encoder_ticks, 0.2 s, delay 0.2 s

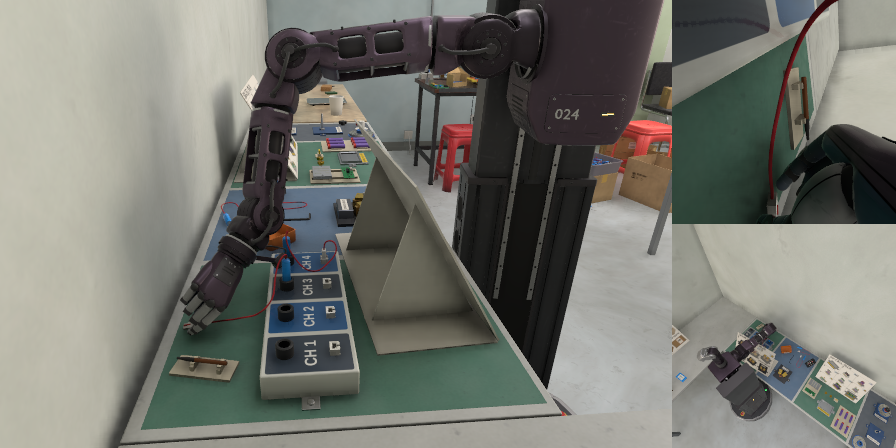R joints -2 90 -63 85 -41 -29 105, 298 -616 8, 6 -64 -77, 99 11 -1, 13, tips 13 21 105, 13 58 105, 5 37 63, -8 34 56, -18 33 50. Torso joints 688. Base. Camera 897 -346 460, -91 -7 -41, -7 100 0
2024,3073,1334,3016,1581,1713,3242,13,13,21,105,13,58,105,5,37,63,-8,34,56,-18,33,50,688,0,0,2048

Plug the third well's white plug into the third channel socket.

2024,3067,1335,3011,1578,1712,3241,12,13,24,105,12,55,105,5,37,63,-8,34,56,-18,33,50,688,0,0,2048
